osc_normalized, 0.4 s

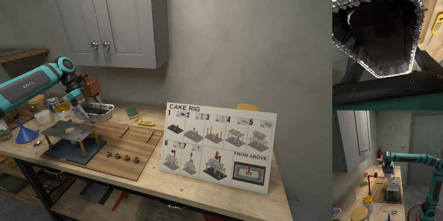R 550 -137 218, -8 -47 -88, 98 -18 1, 98. Base. Camera -114 -593 611, 86 14 -49, 14 -99 -5

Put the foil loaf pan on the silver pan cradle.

[-0.157, 0.466, 0.011, 0.000, 0.000, 0.000, -0.74, 0.000, 0.000, 0.000]
